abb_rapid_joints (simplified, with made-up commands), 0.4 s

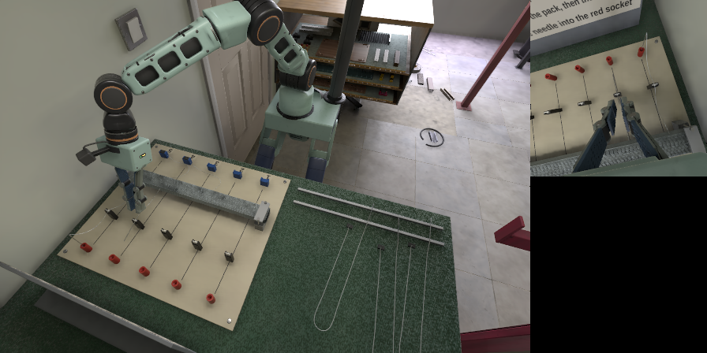R joints 6 39 -32 72 35 58 136, 655 -248 87, 35 0 -93, 1 -100 0, 13. Torso joints 236. Base. Camera 873 201 644, -58 -23 -78, -35 94 -2
MoveAbsJ [6.3,39.0,-32.0,72.1,35.0,58.5,135.7], v10, fine, tool0;
g_MoveTo 13.0;
Set_torso [235.9];
Set_base [0.0,0.0,0.0];

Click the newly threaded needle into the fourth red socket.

MoveAbsJ [10.7,35.8,-23.6,83.3,48.5,39.3,121.1], v150, fine, tool0;
Set_base [0.0,0.1,0.0];
